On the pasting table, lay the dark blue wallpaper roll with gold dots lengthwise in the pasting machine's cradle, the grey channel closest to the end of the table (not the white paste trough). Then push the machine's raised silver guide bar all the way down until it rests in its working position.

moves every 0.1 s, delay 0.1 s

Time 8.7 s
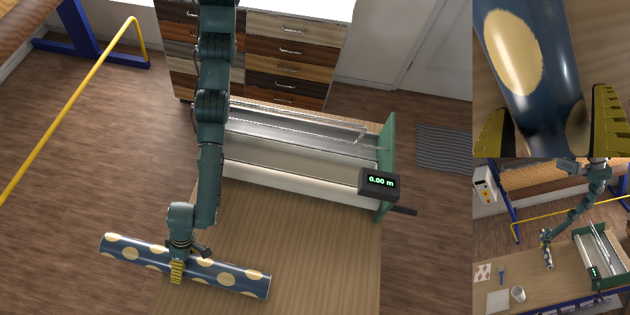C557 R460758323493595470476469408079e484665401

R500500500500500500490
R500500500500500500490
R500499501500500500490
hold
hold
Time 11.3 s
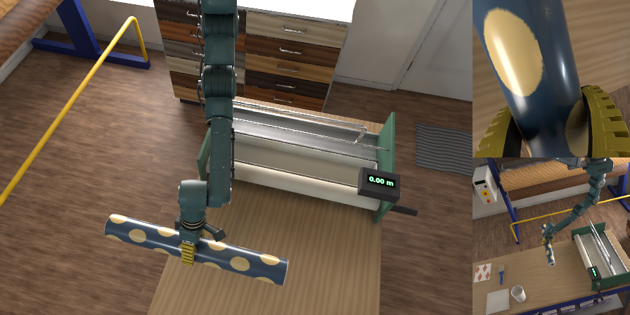C557 R472734329493596473475472407067e489654413

R539466519504499499500
R539466518504499499500
R540466518504499498500
R540466519504499498500
R539467521504499499500
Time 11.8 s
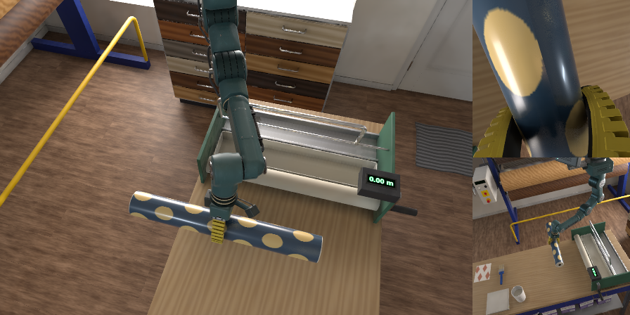C557 R493716340494597478476478406067e495654426

R539469525504500499500
R538472528504500498500
R538474530504499498500
R536476534504499499500
R536477536504499499500
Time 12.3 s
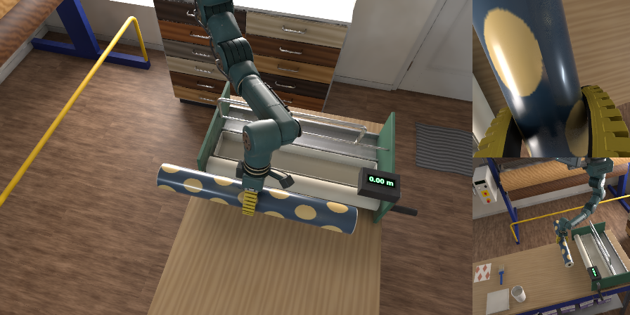C557 R513701355496599484475484405067e499652435

R534481539505499498500
R533483540505499498500
R531486543505499499500
R530487545504499499500
R529489546504499499500
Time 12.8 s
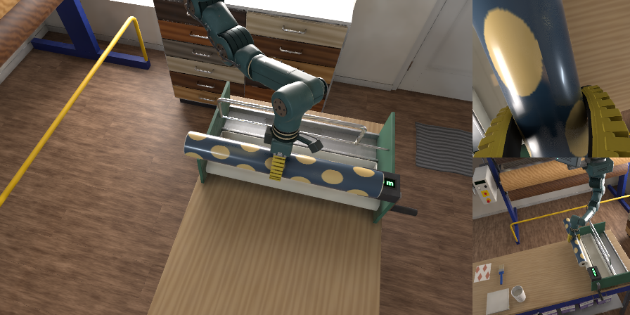C557 R531693376497600491475491404067e499651445

R529489546505499499500
R528490546505499498500
R527491548504499498500
R524493549503499499500
R523493550503499500500
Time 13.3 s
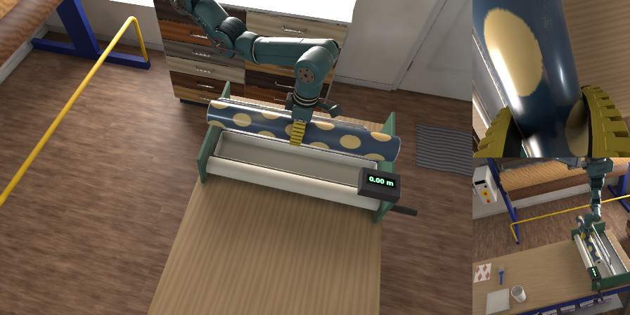C557 R545688402499600497475497403067e495650454

R520494551503499499500
R519496552
R516498552502498500500
R515501552
R514507551
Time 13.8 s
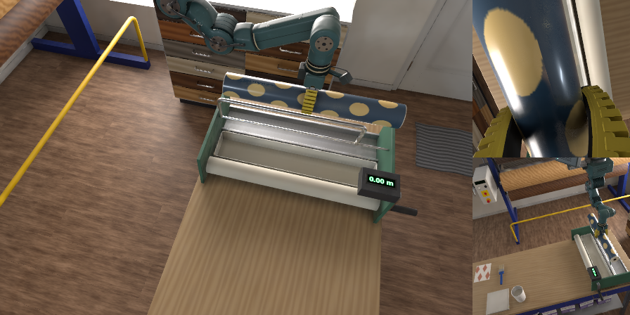C557 R555686429500600499475499403067e490650458

R513516549
R510527541
R507538531
R504547518
R502551509
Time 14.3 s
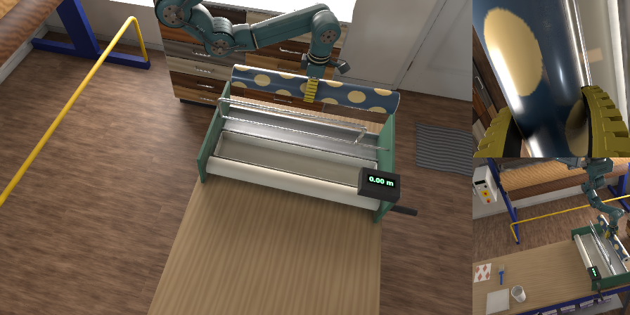C557 R561701451500600499476499403067e487653458

R500552503
R499551501
R500549500
R500546500
R500541500
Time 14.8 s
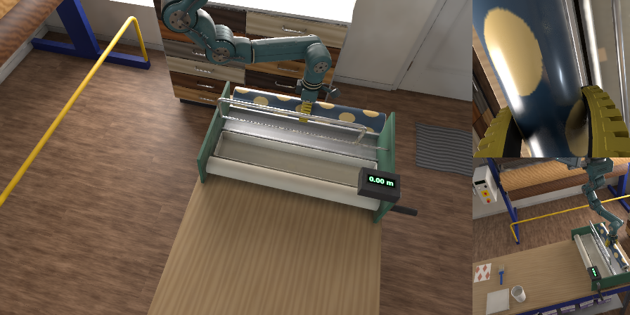C557 R561729452500600500476500403067e487659458

R499536500
R499530500
R499525499
R500520499
R500516500
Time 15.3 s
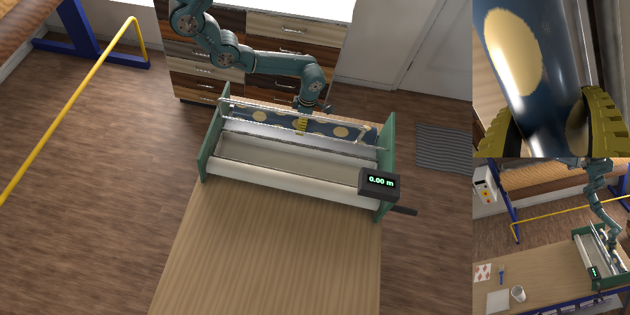C557 R561747452500600500476500403067e491664458

R500512500
R500510500
R501508500
R500506500
R500503500
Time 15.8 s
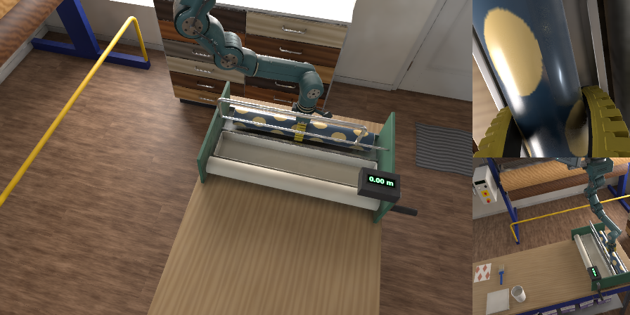C557 R561754452500600500476500403067e493666458

hold
hold
R500500500500500500510
R500500500500500500509
R501499502
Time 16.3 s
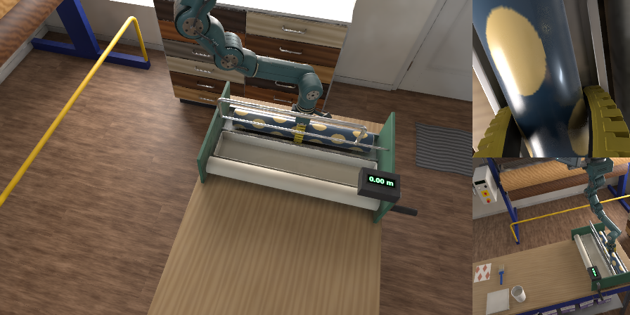C557 R561755451500600499476499403073e493666458

hold
R501497504501500500506
R501489504
R501479504501500500497
R500471502501500500493
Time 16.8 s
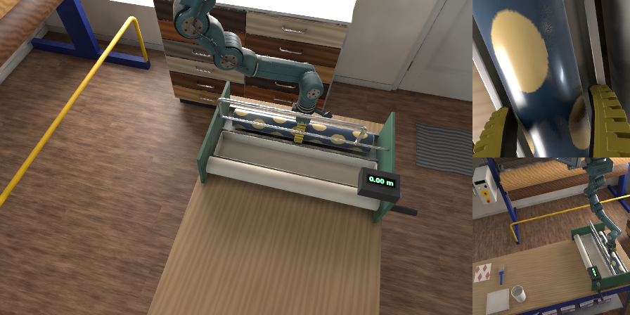C557 R562752452501600499476500403082e493666458

R497470499501500501460
R499465498500500501460
R498461496500501501460
R497455495500501501460
R497451494500500501460
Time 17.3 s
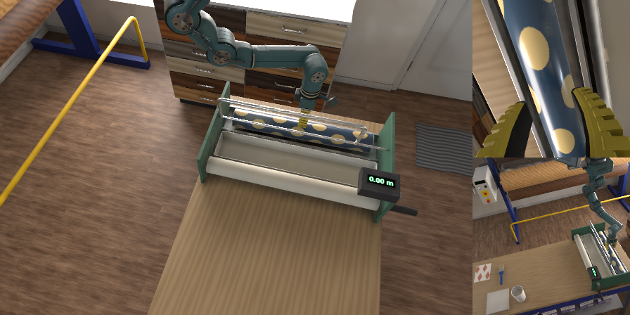C557 R561733451501600500475500403044e488662458

R497449492500500501463
R495450488
R493458481
R492469476
R492482475
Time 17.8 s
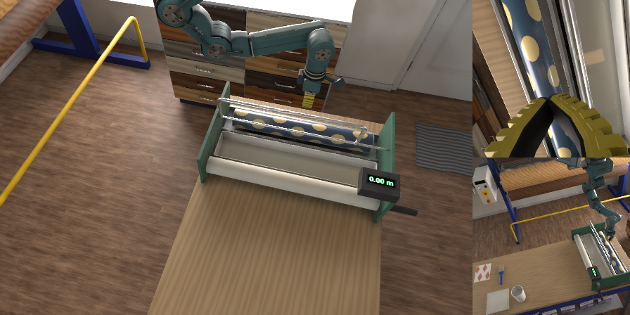C557 R559707444501600500475500403000e485656458

R494491479
R496497488
hold
hold
R500500500
R500500498
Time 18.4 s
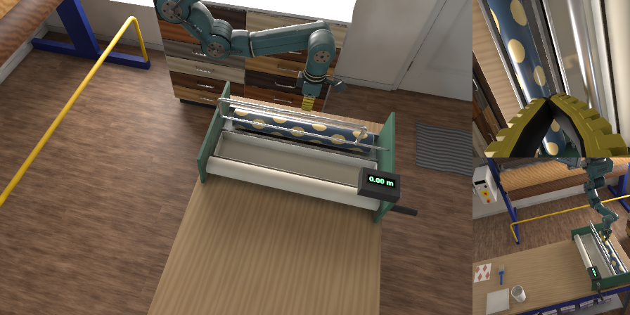C557 R557704437500600500475500403000e486655458

R498501492
R496502486
R494504481e501497501
R494506478
R493510474
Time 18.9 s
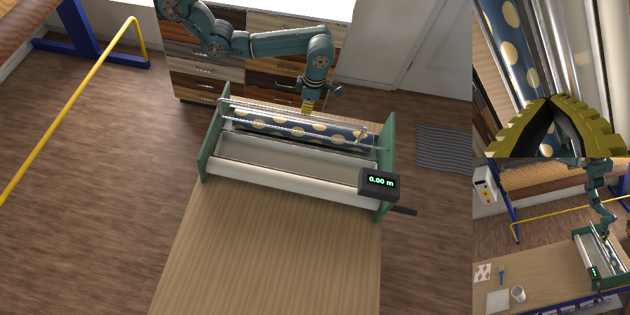C557 R556704432500600500475500403000e487655458

R493513473
R492514472
R492514472
R492514472
R493515472
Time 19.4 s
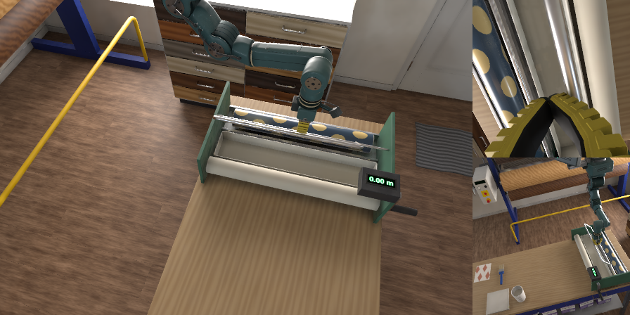C557 R552711417500600501475501403000e490656458

R494519474
R495522477
R495525485
R497525490
R498524495
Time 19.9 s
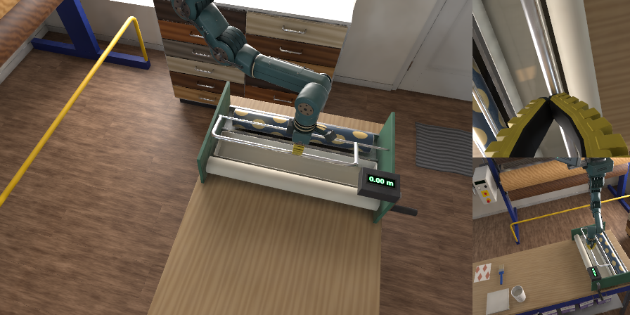C557 R549722405500600501475501403000e494659455

R499520499
R500516501
R500513502
R501510502
R501509502
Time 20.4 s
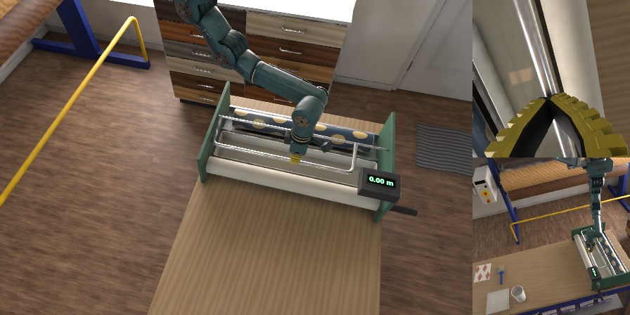C557 R549732404500600500475500403000e495661454

R501508502
R500506502
R500504502
hold
hold
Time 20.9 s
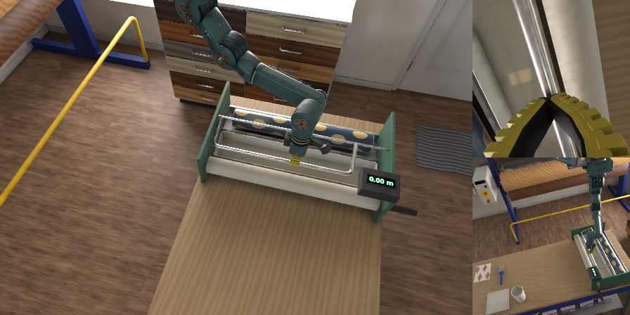C557 R549735404500600500475500403000e495662454

R500493502
R500484502500500500540
R500475500500500500540
R500470499500500500540
R500467498500500500540
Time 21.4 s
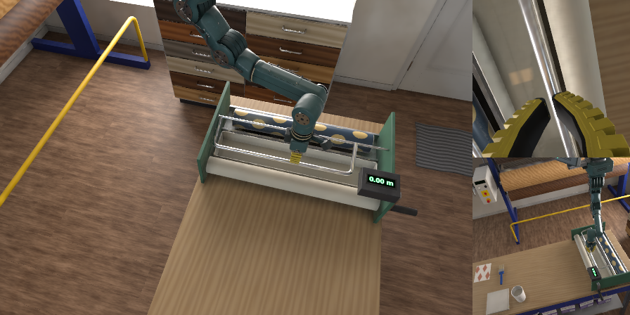C557 R549729405500600500475500403014e494660455

R499467497501500500540
R499465495501500500540
R499464495500500501537
R500470496
R500479497
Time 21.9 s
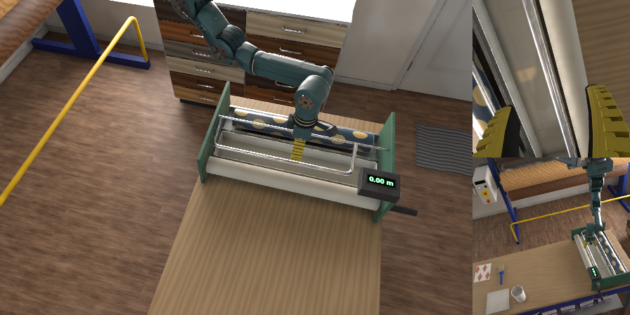C557 R548710403500600500475500403082e494657455

R499489499
hold
R500500500
hold
hold
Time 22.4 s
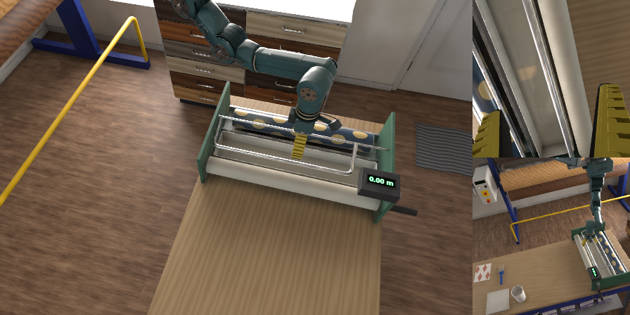C557 R548705402500600500475500403092e495656454

hold
hold
hold
hold
hold
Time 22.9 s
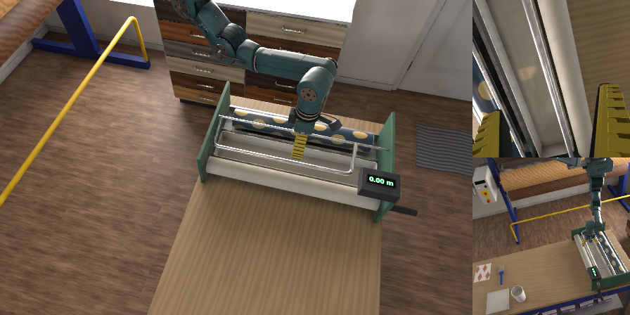C557 R548705402500600500475500403092e495656454

hold
hold
hold
hold
hold
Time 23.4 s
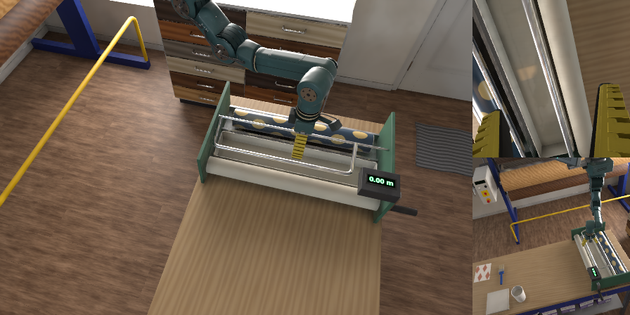C557 R548705402500600500475500403092e495656454

done
